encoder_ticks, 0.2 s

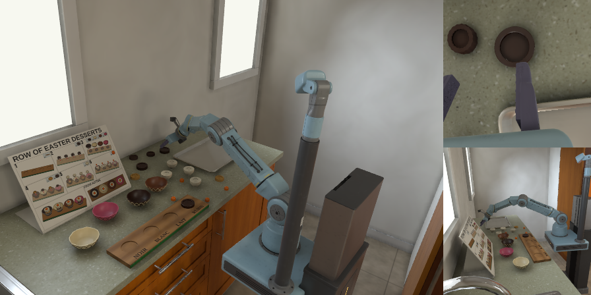R joints 2 59 -25 57 51 41 112, 846 -136 72, 68 8 -73, 12 -99 0, 65. Torso joints 510. Base. Camera -422 1034 884, 56 -71 -43, -76 -64 7
2076,2720,1761,2701,2631,2520,3319,65,510,0,0,2048

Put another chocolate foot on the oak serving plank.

2084,2750,1752,2653,2626,2527,3339,65,510,0,0,2048
